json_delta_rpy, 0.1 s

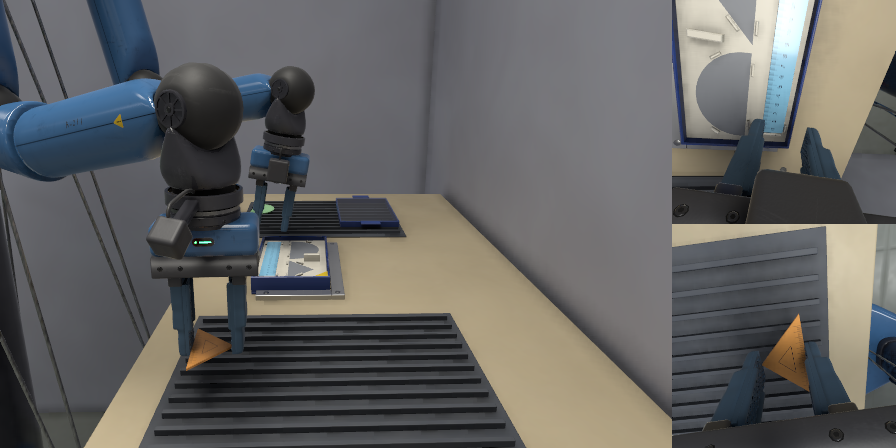R 374 -382 61, -1 -1 -100, -100 -6 1, 39. L 404 21 64, -17 0 -99, -99 2 17, 37. Base. Camera 472 -848 317, 5 96 -29, 100 -5 1

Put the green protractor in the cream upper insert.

{"right": {"position": {"x": 6.3, "y": 22.6, "z": 1.1}, "rotation": {"roll": 0.3, "pitch": 0.1, "yaw": -0.3}, "grip": 0.01}, "left": {"position": {"x": -2.4, "y": 21.8, "z": -0.3}, "rotation": {"roll": -0.3, "pitch": -0.6, "yaw": -0.3}, "grip": 0.43}}
